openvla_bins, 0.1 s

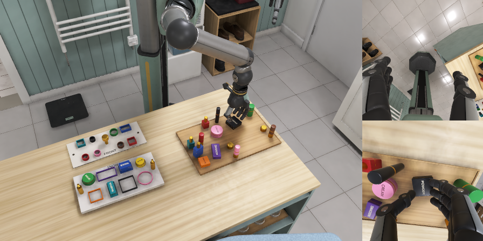R 234 -18 1439, -1 67 74, 79 -45 42, 29, tips 0 -24 144, 23 23 147, 0 23 146, -23 23 147. L 438 -506 1533, -1 66 75, -23 73 -65, 126, tips 0 76 145, 23 -74 147, 0 -74 147, -23 -74 147. Base. Camera 1122, 0 -66 -75

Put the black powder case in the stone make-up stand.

128 128 128 128 128 128 60 128 128 128 128 128 128 128 128 128 128 128 128 128 128 128 128 128 128 255 128 128 128 128 128 128 128 128 128 128 128 128 128 128 128
